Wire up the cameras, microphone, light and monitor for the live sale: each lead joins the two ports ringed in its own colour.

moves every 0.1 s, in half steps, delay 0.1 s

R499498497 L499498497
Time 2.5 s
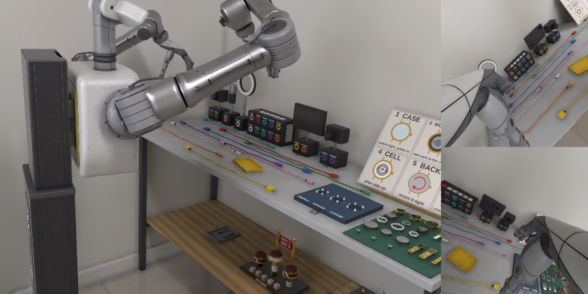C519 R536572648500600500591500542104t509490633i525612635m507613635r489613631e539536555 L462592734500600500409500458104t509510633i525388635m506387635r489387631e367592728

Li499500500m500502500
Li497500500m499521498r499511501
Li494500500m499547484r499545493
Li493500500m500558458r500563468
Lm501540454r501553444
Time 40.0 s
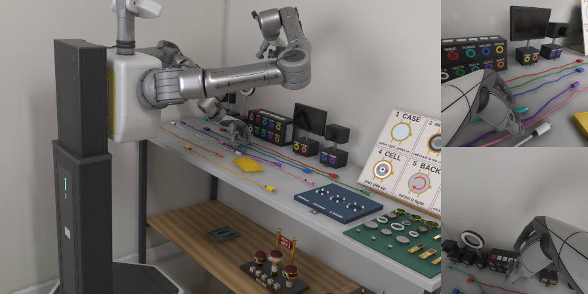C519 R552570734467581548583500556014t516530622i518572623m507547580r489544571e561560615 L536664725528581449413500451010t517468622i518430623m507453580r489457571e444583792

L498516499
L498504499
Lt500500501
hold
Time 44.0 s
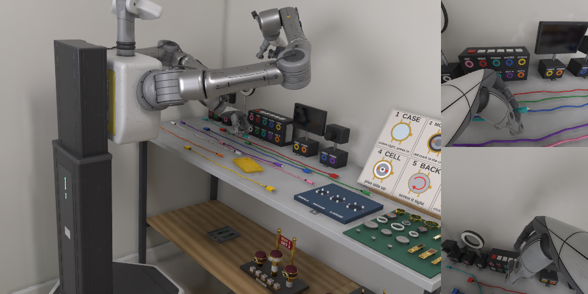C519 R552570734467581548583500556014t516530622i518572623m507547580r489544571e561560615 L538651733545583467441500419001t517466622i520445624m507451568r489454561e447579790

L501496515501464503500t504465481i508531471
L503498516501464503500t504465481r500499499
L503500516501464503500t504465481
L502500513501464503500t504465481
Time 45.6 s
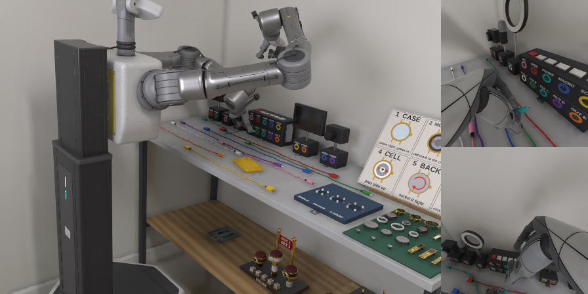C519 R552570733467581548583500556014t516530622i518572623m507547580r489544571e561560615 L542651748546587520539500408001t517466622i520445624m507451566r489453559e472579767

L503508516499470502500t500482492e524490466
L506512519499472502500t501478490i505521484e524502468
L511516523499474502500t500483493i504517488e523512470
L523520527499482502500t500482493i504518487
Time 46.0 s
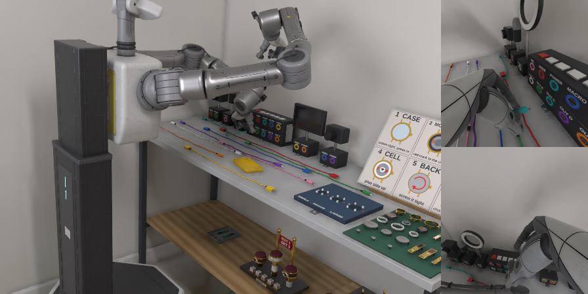C519 R552570733467581548583500556014t516530622i518572623m507547580r489544571e561560615 L543654752539588529559501419001t517466622i520445624m507451567r489453560e476579761

L531522532500492500500t500478491i505521484r500501500
L531520532t501474489i506524481m500500501
L527516526t501471487i506527478
L516508516t502468484i507529474
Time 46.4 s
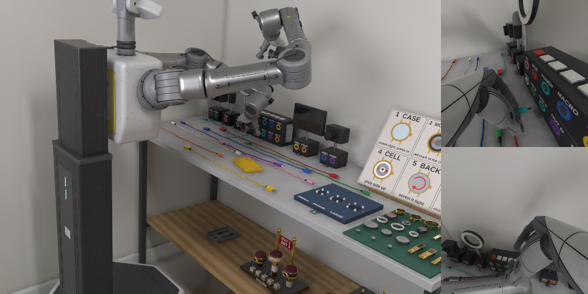C519 R552570734467581548583500556014t516530622i518572623m507547580r489544571e561560615 L550659758536588531564501423001t517466622i520445624m507451567r489453560e479583757

Lt503465481i508531470
Lt502467483i507530473
Lt501472487i506527478m500499499r500499499
Lt500477490i505523483m500499497r500499498
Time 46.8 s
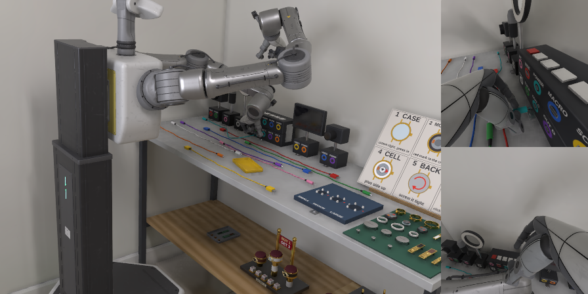C519 R552570733467581548583500556014t516530622i518572623m507547580r489544571e561560614 L552659760537588531563501422001t517465623i520445624m507451567r489453559e479583757

Lt499482493i504518487m500499498
L499498502501498498500t499484493i503517488r499500500
L505500504502498494500t499484493m500501501r500500501
L506500506503498492500t499484493m500501502
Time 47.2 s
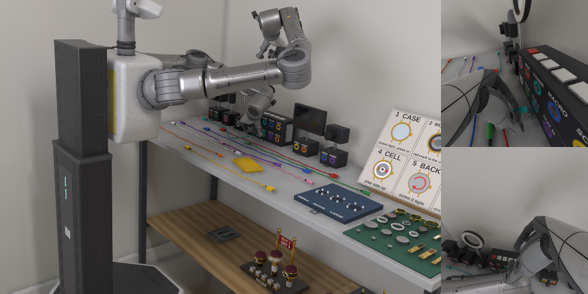C519 R552570734467581548583500556014t516530622i518572623m507547580r489544571e561560614 L552659760537587532564501423002t517466622i520445624m507450565r489453558e479583756

L508498507t499484494r500500501
L508498509t499484494
L506498506t499484494
L504498506t499482493i503518487
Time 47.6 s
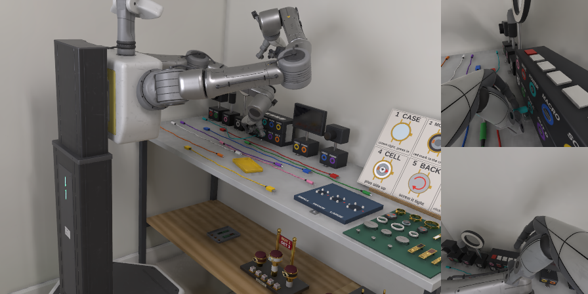C519 R552570733467581548583500556014t516530622i518572623m507547580r489544571e561560614 L554660761539586532564500423001t517466622i521445624m507451567r489453559e479584755

L506498508t499478491i504521484
Lt500475489i505524481
L504500508t501471487i506527478
Lt501468484i507529474
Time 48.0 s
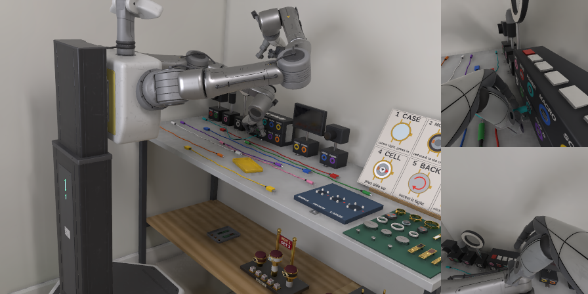C519 R552570733467581548583500556014t516530622i518572623m507547580r489544571e561560615 L555660762539586532564500423001t517466622i520445624m507451567r489453559e480584755

L502498507t502465482i508531471
Lt502465482
Lt502465482
L503498510t502465481
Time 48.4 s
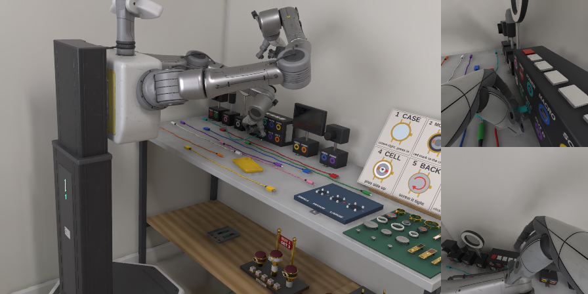C519 R552570733467581548583500556014t516530622i518572623m507547580r489544571e561560615 L555660762539586532564500423001t517465623i520445624m507451567r489453559e480584755

L507498511t502465481
L508498513t502465481
L509498516t502465481
L508500513t502466481i508532470
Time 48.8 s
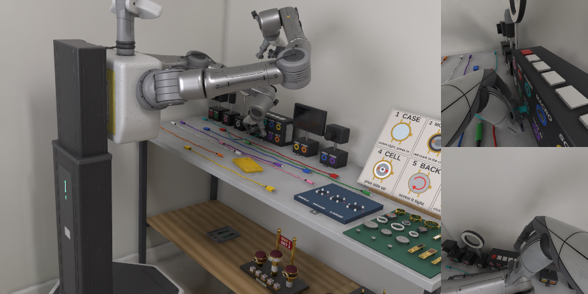C519 R552570733467581548583500556014t516530622i518572623m507547580r489544571e561560615 L556660762539586532564500423000t517465622i520445624m507451567r489453559e480585754

Lt504466481i508532472
Lt504466481
Lt504466481
Lt504466481
L503498510t504466481i508532471
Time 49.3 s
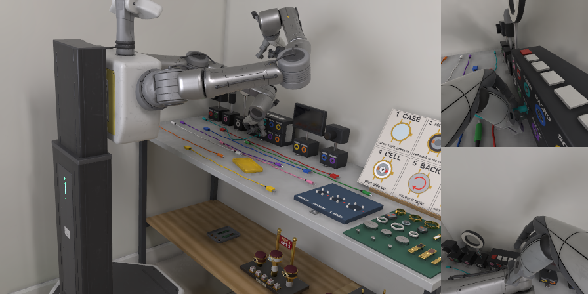C519 R552570733467581548583500556014t516530622i518572623m507547580r489544571e561560615 L556660762539586532564500423000t517464623i520444624m507451567r489453559e480585754

L497498503t504466481
L493496502t504466481
Lt504466481
Lt504466481
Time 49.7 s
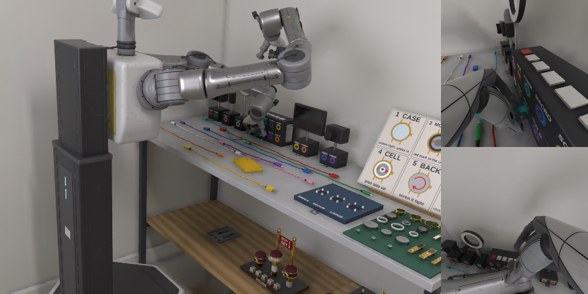C519 R552570734467581548583500556014t516530622i518572623m507547580r489544571e561560615 L556660762540586532564499423000t517464623i520444624m507451567r489453559e480584755

Lt504466481
Lt504466480
L496498501t502481492i504519488
L497498501t500499500i500501500
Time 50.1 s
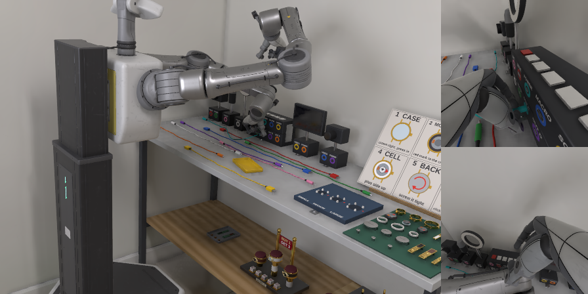C519 R552570734467581548583500556014t516530622i518572623m507547580r489544571e561560615 L556660762540586532564500423000t517464623i520445624m507451567r489453559e480584755

L498498499t500501500i500499500
hold
L493490496t500501500i500498500
L483472488t500501500
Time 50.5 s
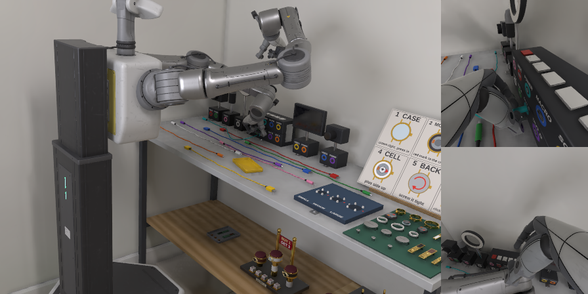C519 R552570734467581548583500556014t516530622i518572623m507547580r489544571e561560615 L555659762539586533564500423002t517466623i520443624m507451567r489453559e480584755

L473454480t499505500i499495500m500500501
L464444475t499508500i499489500m500501506r500502505
L451444469t498510499i498485499r501503507
L436446457m500500506r500501507e487444514
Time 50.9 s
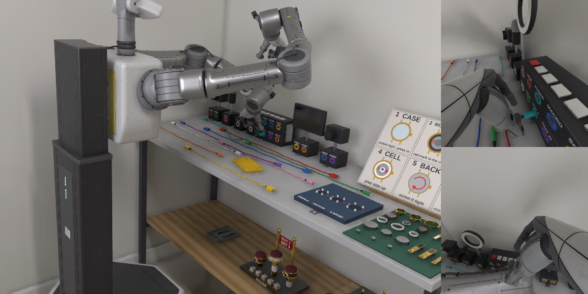C519 R552570733467581548583500556014t516530622i518572623m507547580r489544571e561560614 L549649757540586533564499423015t516473623i519432624m507452572r489455564e477576759

L426446451500500500500t500503500m500500506r500501506e489420502
L419446451t500499500m500500506r500501505e489402490
L416448450500498500500m500501504e490402480
L414448450500494500500t501497500m500501502e491410471
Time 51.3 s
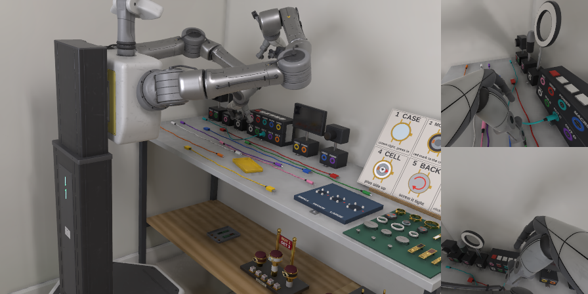C519 R552570733467581548583500556014t516530622i518572623m507547580r489544571e561560614 L533638747542585533564499423020t515475622i518426623m507453579r489456571e474556759

L413448451499488502500e489420469
L414450454499482502500e489424465
L415452458502474501500t500499500e491428457
L418454462502468501500t500499500e491438459
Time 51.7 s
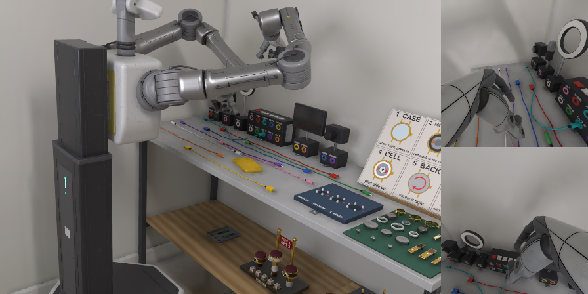C519 R552570734467581548583500556014t516530622i518572623m507547580r489544571e561560615 L515628737538584538572499431017t516473622i518426623m507453580r489456571e471539751

L421456465502464501500e491456471
L424458470502462501500e487454470
L426460470502462501500e486456474
L424460470502462501500e486470487
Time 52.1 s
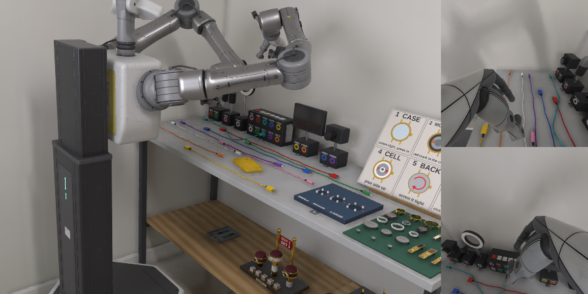C519 R552570734467581548583500556014t516530622i518572623m507547580r489544571e561560615 L499619731528583548587499451017t516473622i518426623m507453580r489456571e468528744

L424460470502462501500e485478499
L424458470502462501500e482478502
L422458467502464501500e480476502
L420456462502466501500e477472500
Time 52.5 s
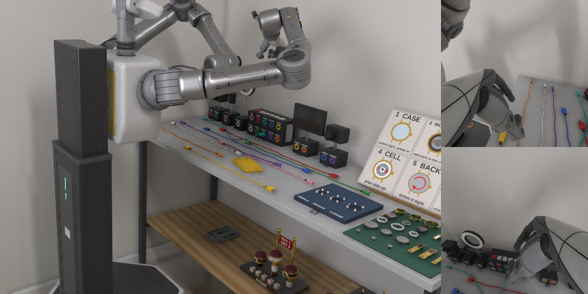C519 R552570734467581548583500556014t516530622i518572623m507547580r489544571e561560615 L483610725515582555597499475016t516473622i518426623m507453580r489456571e464522744

L426458464502472501500
L440466471502480501500
L462480483499488502500
L482492492
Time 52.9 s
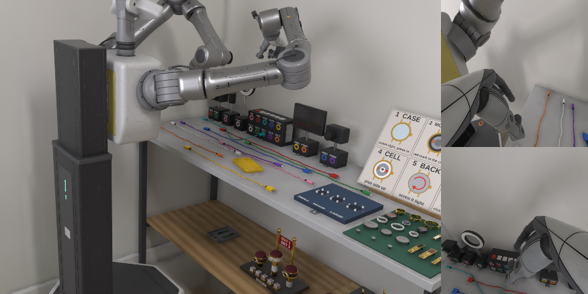C519 R552570733467581548583500556014t516530622i518572623m507547580r489544571e561560615 L470603719507581558599499490016t516473622i518426623m507453580r489456571e460516743

hold
hold
hold
B500501505
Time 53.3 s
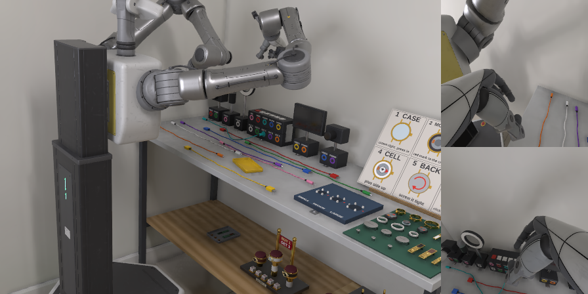C519 R552570734467581548583500556014t516530622i518572623m507547580r489544571e561560615 L470603719506582557600500490016t516473622i518426623m507453580r489456571e460517744

B500503517
B500506535
B500510551
B500512561
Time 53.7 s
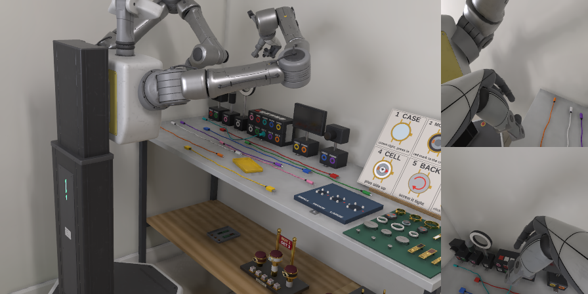C519 R540570751462581544576500565014t516530622i518572623m507547580r489544571e562560631 L460603727499582558600500502016t516473622i518426623m507453580r489456571e449517750

B500512563
B500511559
L500496494 B500509549
B500506533
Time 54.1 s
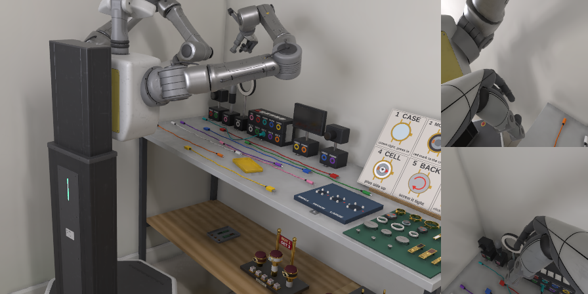C519 R520570772456581538565500576014t516530622i518572623m507547580r489544571e560560659 L445603736491582557599500516016t516473622i518426623m507453580r489456571e429516757

B500502515
hold
hold
hold
